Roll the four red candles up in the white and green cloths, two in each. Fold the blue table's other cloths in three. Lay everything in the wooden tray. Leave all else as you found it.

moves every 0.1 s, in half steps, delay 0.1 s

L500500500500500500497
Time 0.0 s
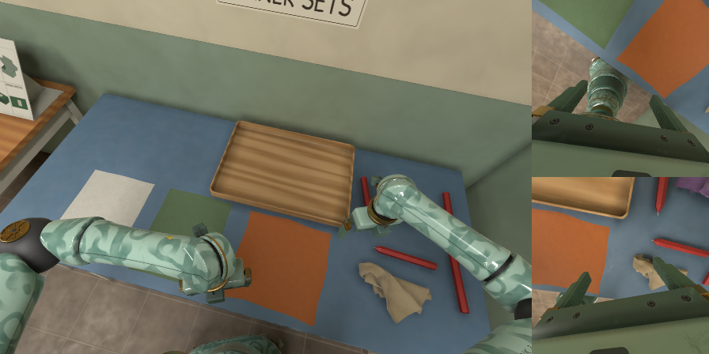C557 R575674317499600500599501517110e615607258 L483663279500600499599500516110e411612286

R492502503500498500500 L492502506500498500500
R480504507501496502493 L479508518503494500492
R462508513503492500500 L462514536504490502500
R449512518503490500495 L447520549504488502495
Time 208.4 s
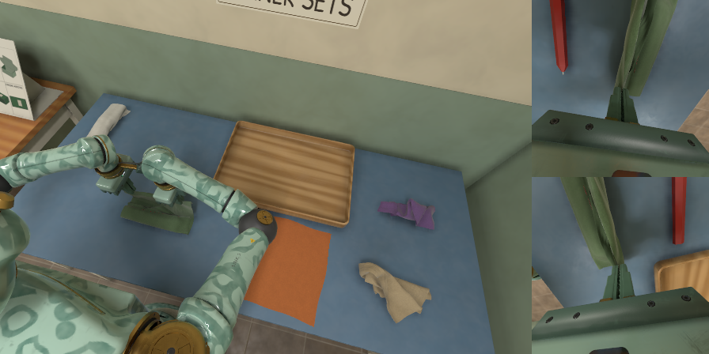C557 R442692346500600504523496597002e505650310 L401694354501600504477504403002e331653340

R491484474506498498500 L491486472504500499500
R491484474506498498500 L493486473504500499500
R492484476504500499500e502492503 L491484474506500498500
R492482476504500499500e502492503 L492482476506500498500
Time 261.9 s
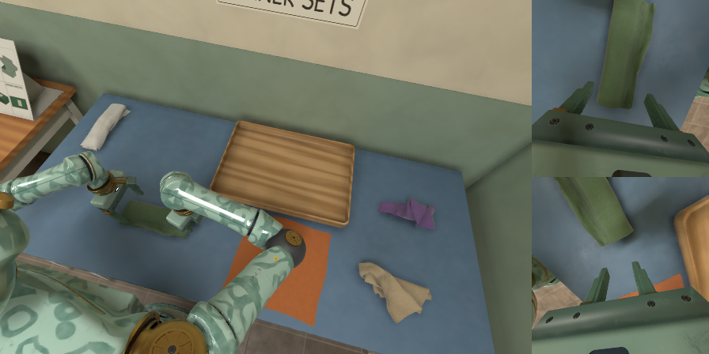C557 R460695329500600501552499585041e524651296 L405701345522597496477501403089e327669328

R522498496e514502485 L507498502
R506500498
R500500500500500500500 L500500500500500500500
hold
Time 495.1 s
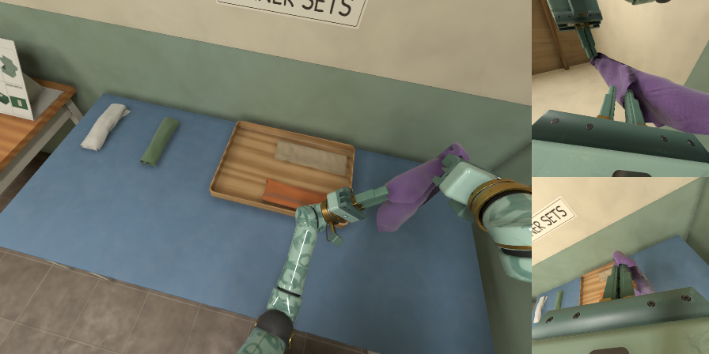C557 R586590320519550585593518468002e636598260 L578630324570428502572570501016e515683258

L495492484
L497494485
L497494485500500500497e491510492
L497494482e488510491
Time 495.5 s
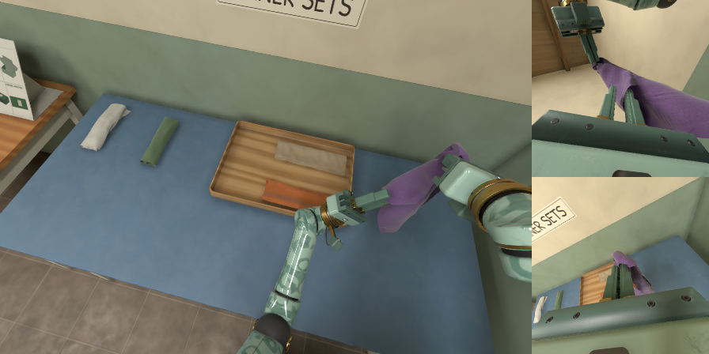C557 R586590320519550585593518468002e636598260 L577629321569428501572570502013e513685256

L495496484
L498496487
L497496490
hold
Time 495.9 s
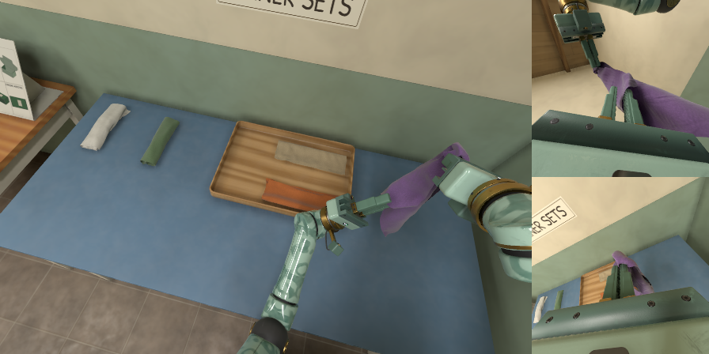C557 R586590320519550585593518468002e636598260 L577628319569428502572569502013e512686254

hold
hold
hold
hold
hold
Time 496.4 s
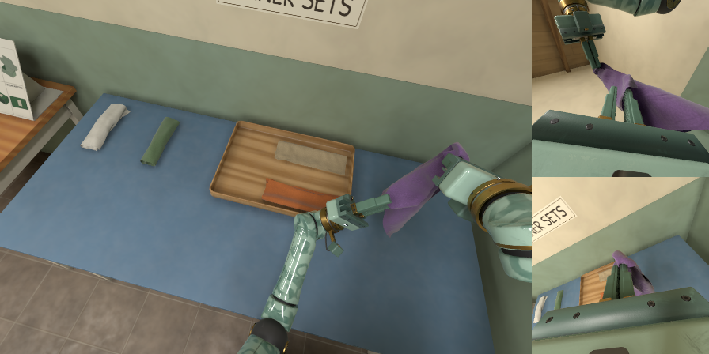C557 R586590320519550585593518468002e636598260 L577628319569428501572569502013e512686254

hold
L499500498500500500487
hold
hold
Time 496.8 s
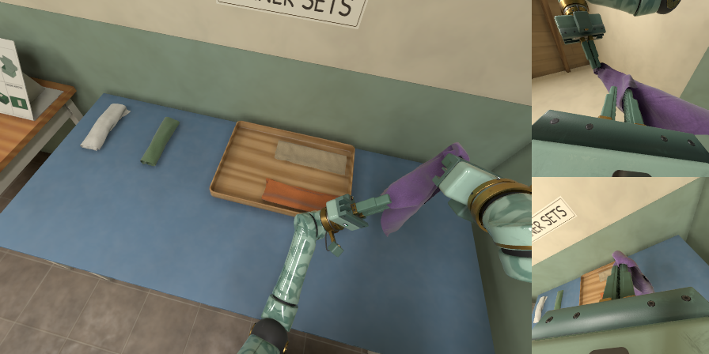C557 R586590320519550585593518468002e636598260 L577628319569428501572569502002e512686254

L502498499
hold
hold
hold
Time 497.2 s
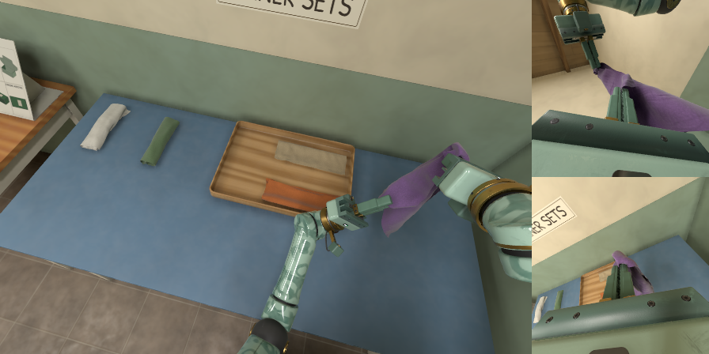C557 R586590320519550585593518468002e636598260 L577628319569428501572569502002e512686254

hold
hold
R500500497498496497500 L496498498495502504500
R500504497497494492500 L492496499492506509500
R499508498496490488500e499516506 L489494498485510513500
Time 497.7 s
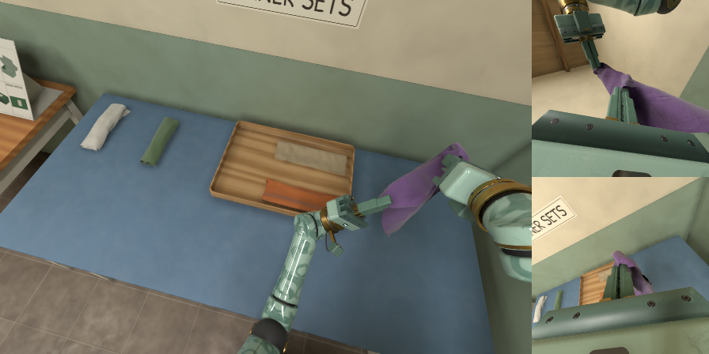C557 R586590319518550584594516470002e637599260 L576628319571429502571571499002e510687254

R500512500495486484500e502522506 L486492498481512519500
R500514500496486481500e504522505 L486494498480512520500
R502514499495486479500e501516504 L486496498480512520500
R500514497493486480500 L484496499480514520500
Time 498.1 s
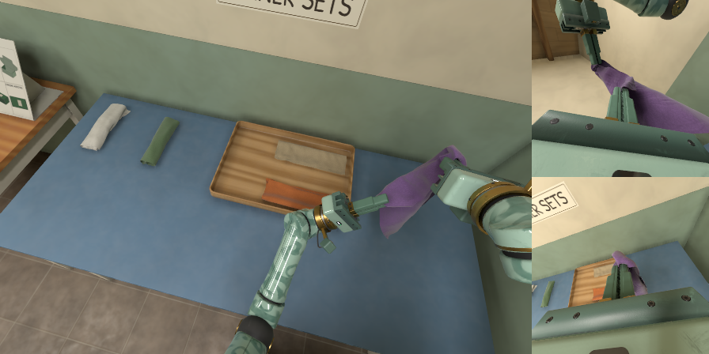C557 R586593320517551584598503479002e637603261 L574627319580440505560578483002e499689258

R499516498494484482500 L483496500478514521500
R499516498494484482500 L484496499478512521500
R500516497494486482500 L486498498480512520500
R502518499494486482500 L484500499480514520500
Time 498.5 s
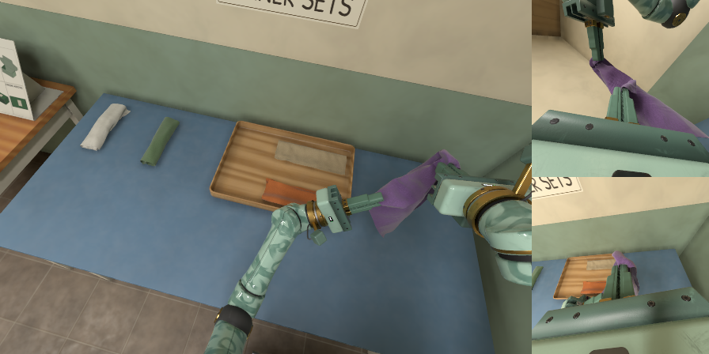C557 R586596319514553584599490489002e638606262 L571627319588452506547582467002e489688263

R502520499494486482500 L483500500477514519500
R502520499494484482500 L484502502477512519500
R500520497494484482500 L484504502478510521500
R500520497494484482500e498526504 L482504503477506519500
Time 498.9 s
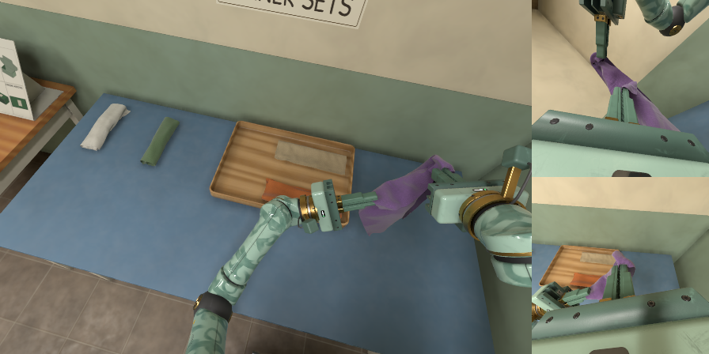C557 R586600319512554583597477501002e639610262 L567627319594466504531581450002e476682270

R500522497493482480500 L482504503477504519500
R499524498493482480500 L481506504475502521500
R500524497494482482500 L481506504475502521500
R500526497494482482500 L481508504475502521500
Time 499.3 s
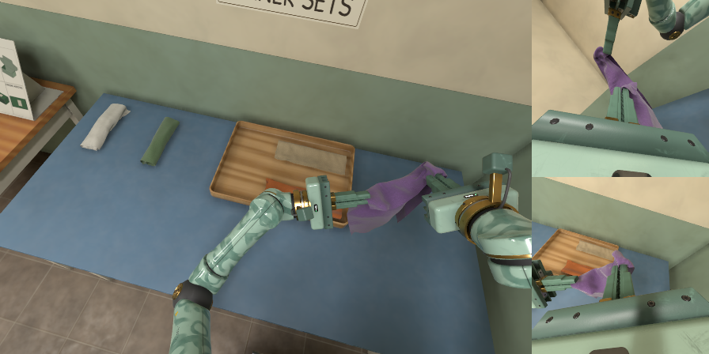C557 R586606319509557581591462517002e639617263 L563629320599484506516573434002e462673276

R500528497493482480500 L480508507474502519500
R500528497493482480500 L480508507474502519500
R500530497493482480500 L481508504475502521500
R500530497494482482500 L482508503475502521500
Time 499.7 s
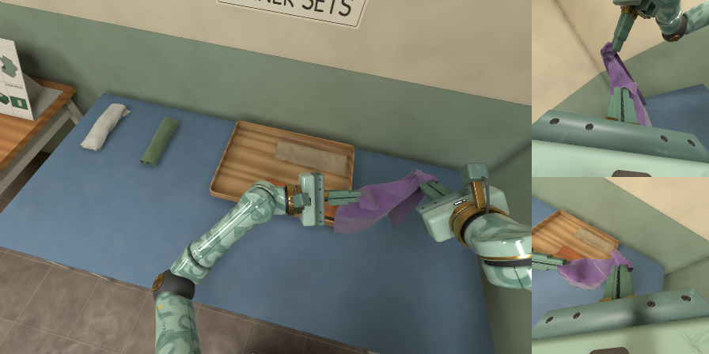C557 R587612319506560580581451531002e640622262 L559631322600500506505561421002e453664280

R500530497494480482500e497534500 L482508503475502521500
R500528497493480480500e497534500 L484510505475502521500
R500530497493482480500 L485510503475500521500
R500530497494480482500 L485510503477498519500
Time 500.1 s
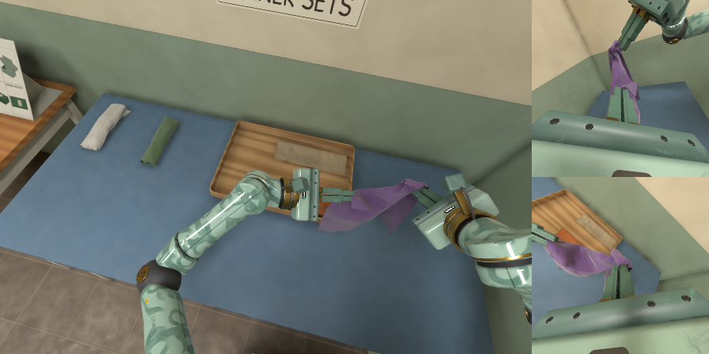C557 R587619318504563577568442544002e640629262 L555633323599516504496546411002e449655283

R502532496494478482500 L485510503479496518500
R502532496494476482500 L488510504480494520500
R499532496494474482500 L489512505480492520500
R499532496494474482500 L489516505480492520500
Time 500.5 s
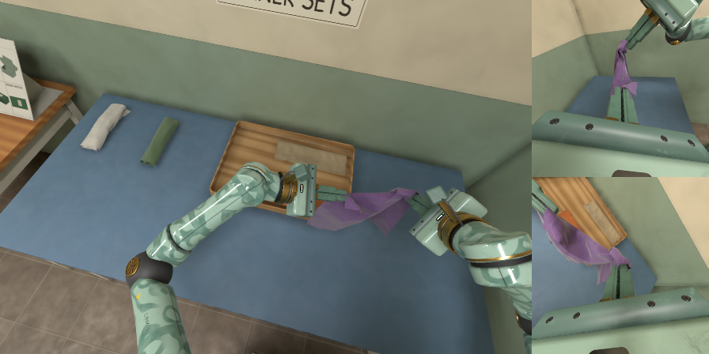C557 R587626318500567575551436557002e640636260 L552635324595531504494530405002e446647285

R500534497493474483500e497538492 L488516504480492520500
R502536496493476483500e497540492 L488516504480492520500
R501536494494476482500 L488518504480492520500
R501534494494474482500 L490520503480492520500
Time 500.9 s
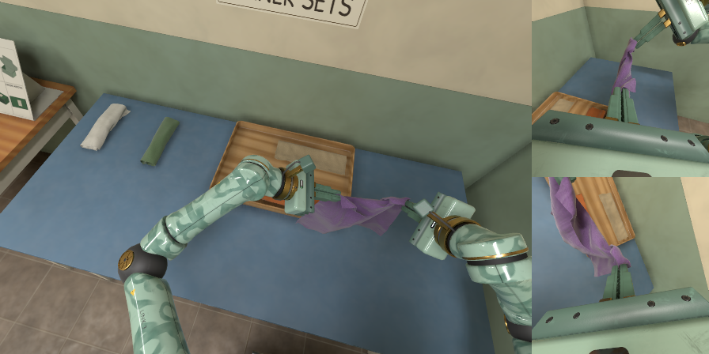C557 R587632317495570571533434567002e640642259 L550639326590543504497516401002e445643286

R502534496494474482500 L492518503481492519500
R502530496495480486500 L494514502485492516500
R502520496497486490500 L496510501488494511500
R500508497
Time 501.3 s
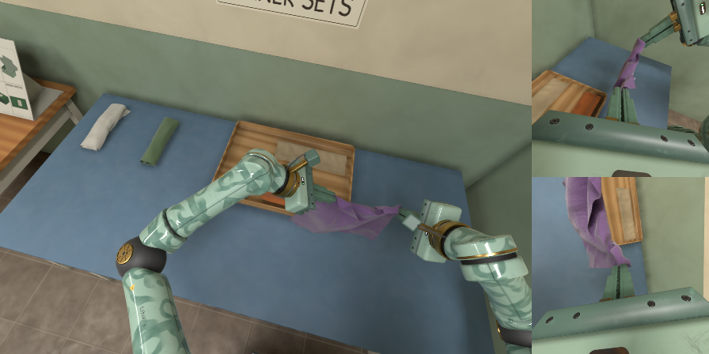C557 R587640316491574567510434575002e640648257 L548643327583556503502502400002e446637288

R499502498499498498500 L499502498498500501500
hold
hold
hold
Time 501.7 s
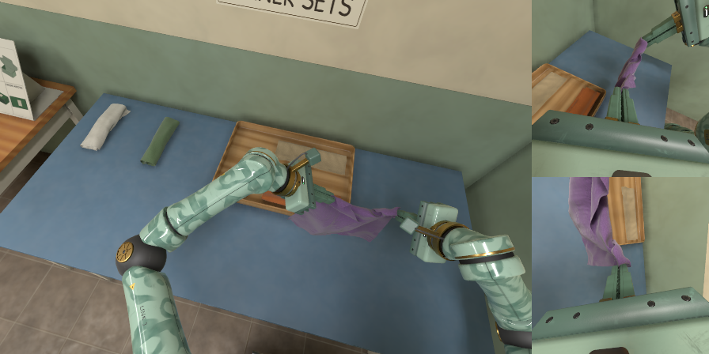C557 R587641316491575566508434575002e640648257 L547644327582557502502500400002e446637288

hold
hold
R502500499
R504500499 L497498500
R506498498 L494498499
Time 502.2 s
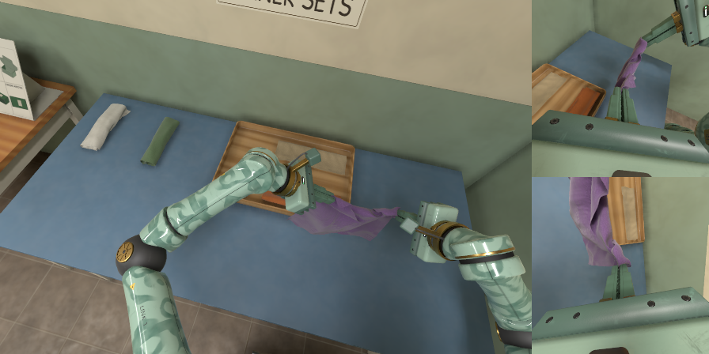C557 R588641316491575566508434575002e640648257 L547643327582557502502500400002e446637288

R508498497 L493498500
R510500497 L491500502
R512500496 L488500501
R512500496 L488500501
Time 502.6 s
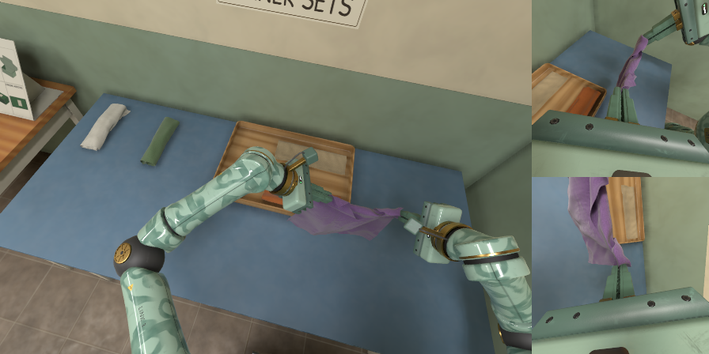C557 R590641316491575566508434575002e642649255 L545644327582557502502500400002e445637288

R510498497 L488498501
R510498497 L488498501
R512500496e502508493 L491498502
R509500496 L493500500
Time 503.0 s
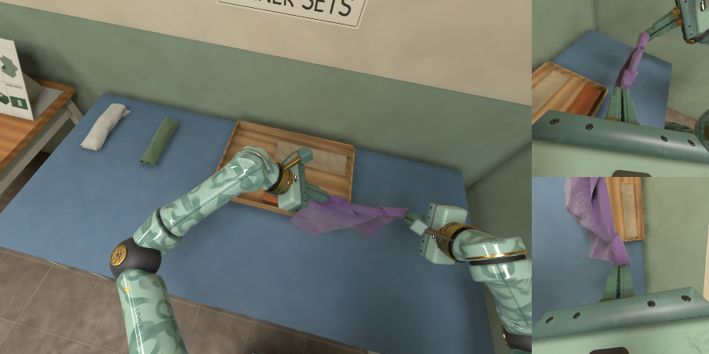C557 R592641316491575566508434575002e643649254 L543643328582557502502500400002e443637287

R506500498 L494500499
hold
R502498499 L497498500
hold
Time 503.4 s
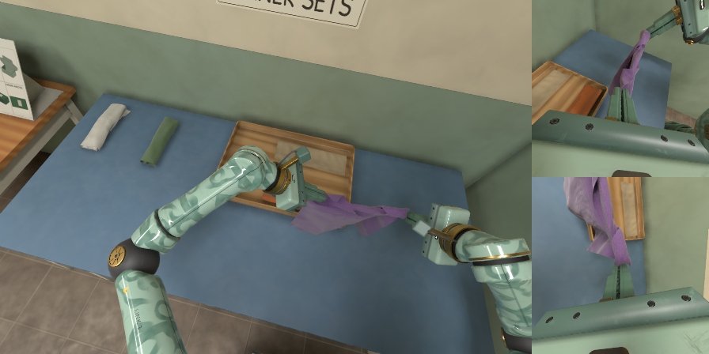C557 R593641315491575566508434575002e643650254 L542644328582557502502500400002e443637286

hold
hold
hold
hold
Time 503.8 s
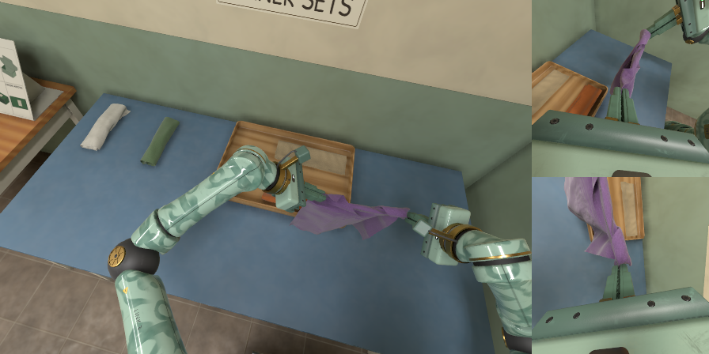C557 R593641315491575566508434575002e643650254 L542644328582557502502500400002e443637286

hold
hold
hold
hold
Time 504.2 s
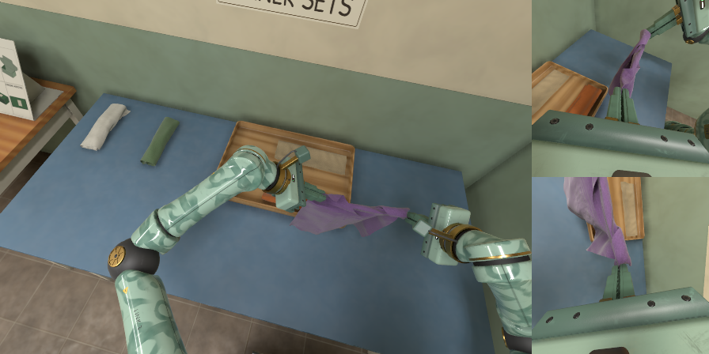C557 R593641315491575566508434575002e643650254 L542644328582557502502500400002e443637286

hold
hold
hold
R500500500 L500500500
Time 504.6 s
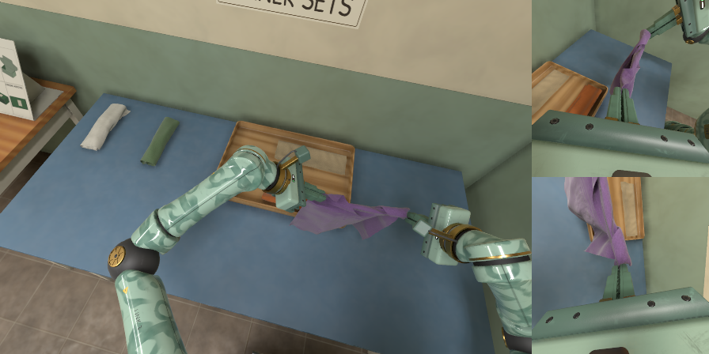C557 R593641315491575566508434575002e643650254 L542644328582557502502500400002e443637286

R500506503 L501506502
R499514506497500500500 L504512505498502501500
R495522511493502500500 L507520510
R493528515490502500500 L509528513501504502500
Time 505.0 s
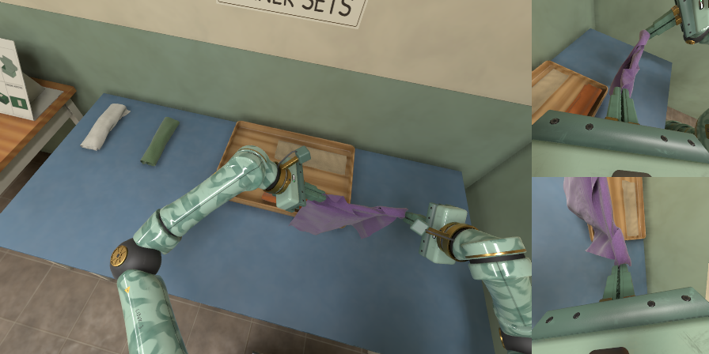C557 R593644317492576564508436577002e642651254 L543646329582558501501500400002e444638287

R493532518490502500500 L512532513501504502500
R493530515493502500500 L511530515498504501500
R493530515493502500500 L511530515498504501500
R493530515492500499500e481516504 L511528512501504502500
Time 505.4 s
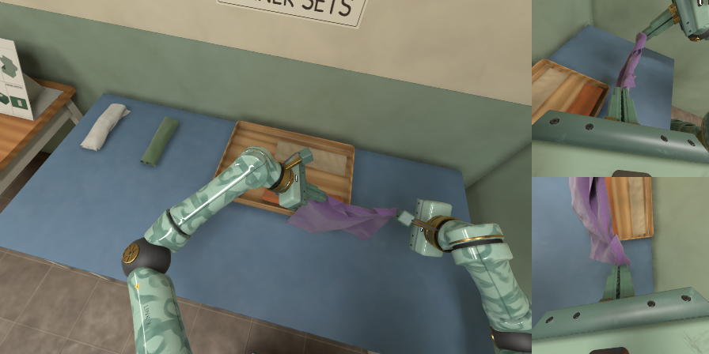C557 R591651321492580559510442581002e639653255 L545653332581558498498499400002e448641288

R495524514493500500500e481514504 L510524510
R497516510496502501500 L506518508500502500500
R497508502
hold
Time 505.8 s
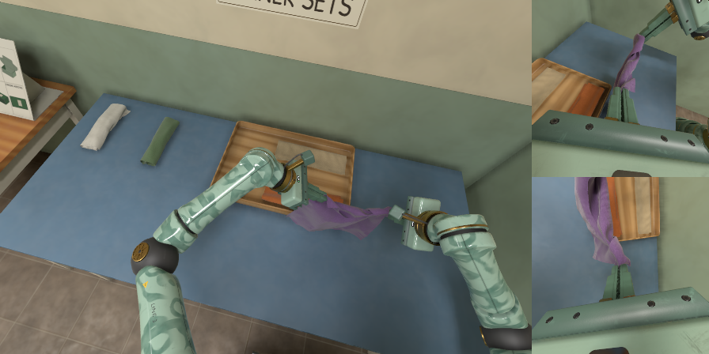C557 R590655323493583556510445583002e636655256 L547657334581559496496500400002e451643289

L499498498
hold
hold
hold
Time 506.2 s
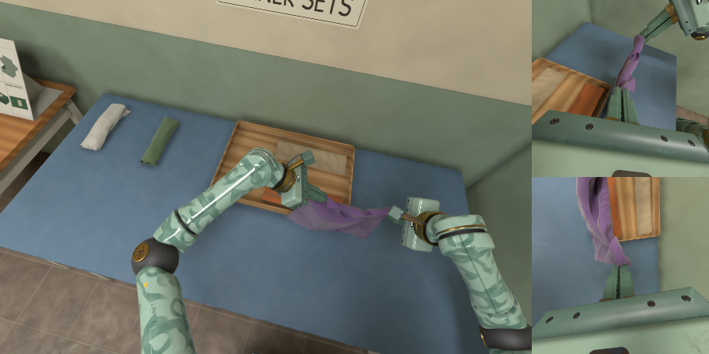C557 R590655323493582556510445583002e636655255 L547657334581559497496500400002e451643289

hold
hold
hold
hold
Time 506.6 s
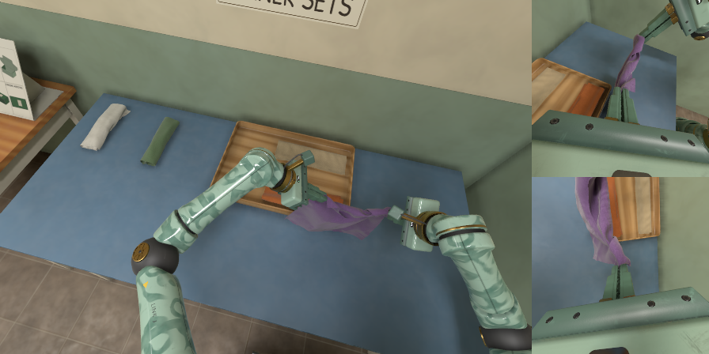C557 R590655323493582556510445583002e636655255 L547657334581559497496500400002e451643289

hold
hold
hold
hold
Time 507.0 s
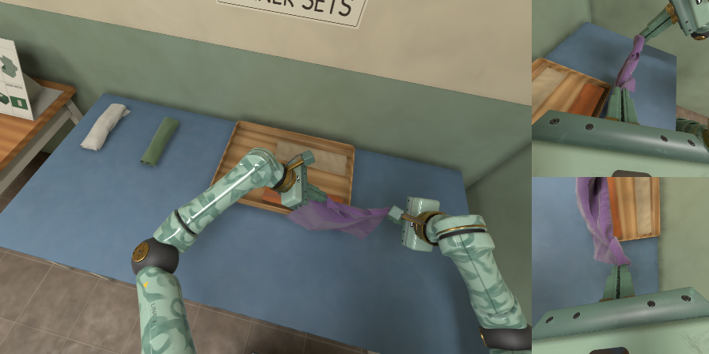C557 R590655323493582556510445583002e636655255 L547657334581559497496500400002e451643289

hold
hold
hold
hold
R501506494497500500500 L499506496501502502500
